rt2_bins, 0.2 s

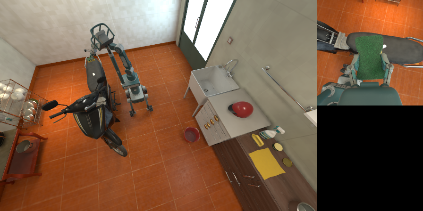R 204 483 395, -11 65 -75, 97 24 7, 46. Base. Camera -1377 -46 1493, 45 -14 -88, -30 -96 0

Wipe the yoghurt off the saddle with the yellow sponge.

0 140 144 96 129 123 125 92 128 128 128
